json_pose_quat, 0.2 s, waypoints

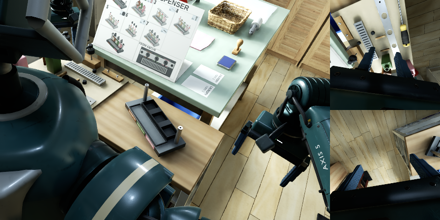R 358 -342 1079, 0 1 -100, 1 100 1, 110. L 415 402 1007, 1 -1 -100, -90 43 -1, 46. Base. Camera -88 -310 1536, 64 34 -69, 59 -79 16
{"right": {"position": [0.358, -0.342, 1.079], "rotation": [0.001, -0.004, -1.000, -0.003], "gripper": 0.110}, "left": {"position": [0.415, 0.402, 1.007], "rotation": [0.001, -0.533, 0.846, -0.005], "gripper": 0.046}, "base": [0.000, 0.000, 0.000]}

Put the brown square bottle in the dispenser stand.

{"right": {"position": [0.358, -0.341, 1.080]}, "left": {"position": [0.428, 0.460, 0.990], "rotation": [0.001, -0.611, 0.791, -0.005]}}
